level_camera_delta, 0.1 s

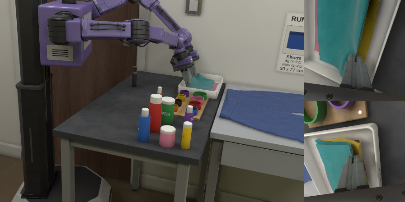R 210 471 1589, 36 93 -11, -89 37 27, 2. L 259 472 1755, 36 93 -11, -89 38 27, 2. Base. Camera 517, 2 34 94, 100 -7 0

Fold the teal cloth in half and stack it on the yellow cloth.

R500500500500500500520 L500500500500500500520 B500500500
